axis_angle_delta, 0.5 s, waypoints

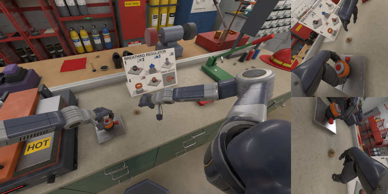R 528 -209 68, 33 -20 -92, 53 85 1, 36, tips 15 12 125, 15 81 125, 6 44 74, -10 40 66, -21 39 60. L 497 48 84, 0 0 -100, -69 72 0, 53, tips 15 -14 124, 23 -82 125, 6 -81 125, -10 -41 57, -22 -42 51. Base. Head -22 47. Camera 109 -31 655, 63 -26 -73, -38 -93 0

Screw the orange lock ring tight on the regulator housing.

right position: 0.0 0.0 0.0; gripper: 3.5; thumb: 0.0 0.0 0.0; index: 0.0 0.0 0.0; middle: 0.0 0.0 0.0; ring: 0.0 0.0 0.0; little: 0.0 0.0 -0.1
left position: 0.1 0.0 0.0; rotation: 0.01 0.02 -1.00 24.8; gripper: 3.7; thumb: 0.1 -1.8 -0.2; index: -0.1 1.0 -0.1; middle: 0.0 1.1 -0.2; ring: -0.1 0.0 0.0; little: 0.0 0.0 0.0
base: 0.0 0.0 0.0
